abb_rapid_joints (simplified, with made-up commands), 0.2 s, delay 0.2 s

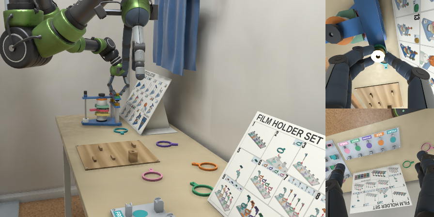R joints 38 -4 135 -35 -105 -137, 300 -470 401, 0 1 -100, 14 99 1, 126, tips 0 -75 146, 12 74 147, -12 74 147. L joints 42 19 66 35 -69 110, 506 529 168, -4 2 -100, 94 -35 -5, 16, tips 0 16 144, 12 -18 146, -12 -16 146. Torso joints 840. Base. Camera 87 -1195 481, 35 91 -22, 93 -35 3
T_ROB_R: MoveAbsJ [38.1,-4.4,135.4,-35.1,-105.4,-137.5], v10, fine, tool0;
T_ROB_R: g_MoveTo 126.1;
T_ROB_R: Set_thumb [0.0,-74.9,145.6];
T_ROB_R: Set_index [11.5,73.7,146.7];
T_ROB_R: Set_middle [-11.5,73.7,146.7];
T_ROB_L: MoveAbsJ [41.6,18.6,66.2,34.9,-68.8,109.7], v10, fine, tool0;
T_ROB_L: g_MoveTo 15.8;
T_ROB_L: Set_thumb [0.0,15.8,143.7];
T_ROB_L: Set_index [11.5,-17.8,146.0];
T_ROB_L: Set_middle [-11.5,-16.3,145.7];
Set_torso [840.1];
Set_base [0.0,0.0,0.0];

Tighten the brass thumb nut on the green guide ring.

T_ROB_R: MoveAbsJ [37.9,-4.2,135.2,-35.2,-105.5,-137.4], v10, fine, tool0;
T_ROB_R: Set_thumb [0.0,-74.8,145.6];
T_ROB_R: Set_index [11.5,73.6,146.8];
T_ROB_R: Set_middle [-11.5,73.6,146.8];
T_ROB_L: MoveAbsJ [41.7,30.3,47.4,33.2,-96.5,60.4], v400, fine, tool0;
T_ROB_L: g_MoveTo 1.0;
T_ROB_L: Set_thumb [0.0,2.8,138.7];
T_ROB_L: Set_index [11.5,-3.7,140.9];
T_ROB_L: Set_middle [-11.5,-4.1,141.7];
